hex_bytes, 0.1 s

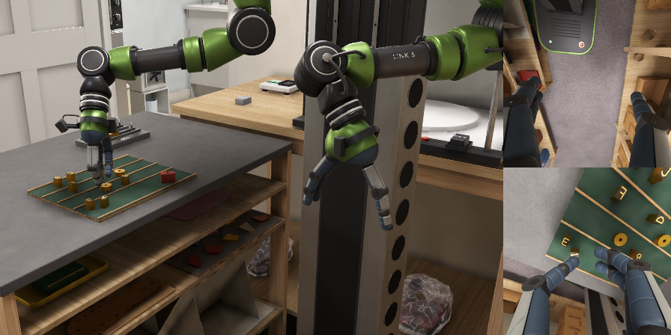R -335 455 1146, 0 100 7, -1 -7 100, 22, tips 0 -20 146, 12 18 147, -12 19 147. L 162 394 845, 0 100 0, 73 0 -68, 126, tips 0 75 145, 12 -74 147, -12 -74 147. Base. Camera 533, 0 36 93, 100 0 0

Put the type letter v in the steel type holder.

7FF7DB8587FF7F87CBD2D800800800800800800800800800800800800800800800000800800800800800800800800800800800800
